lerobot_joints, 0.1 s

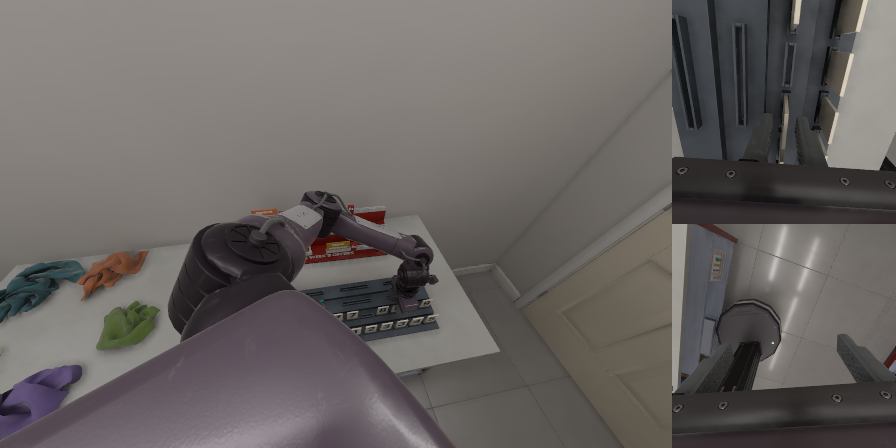R joints -19 125 24 122 -71 28 140, 399 -321 444, 0 0 -100, 0 -100 0, 110. L joints 52 40 -84 76 -63 -23 -85, 459 227 75, 0 0 -100, -41 -91 0, 24. Torso joints 928. Base. Head 57 46. Camera 100 67 839, 37 58 -73, 84 -55 0
{"right_j1.pos": -19.4, "right_j2.pos": 125.1, "right_j3.pos": 23.6, "right_j4.pos": 121.8, "right_j5.pos": -71.3, "right_j6.pos": 27.6, "right_j7.pos": 139.7, "right_grip.pos": 100, "left_j1.pos": 51.8, "left_j2.pos": 40.1, "left_j3.pos": -83.8, "left_j4.pos": 76.1, "left_j5.pos": -63.2, "left_j6.pos": -22.8, "left_j7.pos": -85.3, "left_grip.pos": 22, "t1.pos": 928.0, "forward.pos": 0.0, "left.pos": 0.0, "turn_left.pos": 0.0, "pan.pos": 56.9, "tilt.pos": 46.4}

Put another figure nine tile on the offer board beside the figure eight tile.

{"right_j1.pos": -19.3, "right_j2.pos": 125.0, "right_j3.pos": 23.6, "right_j4.pos": 121.9, "right_j5.pos": -71.4, "right_j6.pos": 27.6, "right_j7.pos": 139.7, "right_grip.pos": 100, "left_j1.pos": 51.8, "left_j2.pos": 40.2, "left_j3.pos": -83.7, "left_j4.pos": 76.4, "left_j5.pos": -63.2, "left_j6.pos": -22.9, "left_j7.pos": -85.1, "left_grip.pos": 0, "t1.pos": 928.0, "forward.pos": 0.0, "left.pos": 0.0, "turn_left.pos": 0.0, "pan.pos": 56.9, "tilt.pos": 46.4}
